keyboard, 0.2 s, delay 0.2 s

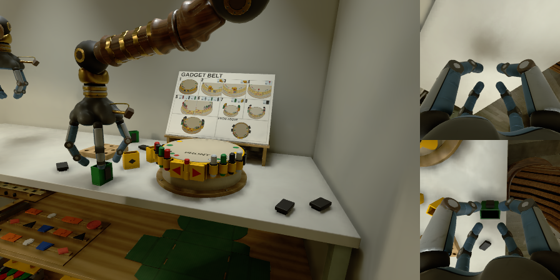R -312 229 622, 0 100 0, -90 0 -43, 60, tips 0 -40 179, 40 0 179, 0 40 179, -40 0 179. L -889 88 1010, 0 100 0, 97 0 -23, 50, tips 0 35 179, 34 0 178, 0 -35 179, -35 0 179. Base. Camera 303, 1 25 97, 100 -4 0

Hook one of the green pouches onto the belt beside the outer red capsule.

R> f4 x10 thumb 0 2 0 index -2 0 0 middle 0 -2 0 ring 2 0 0
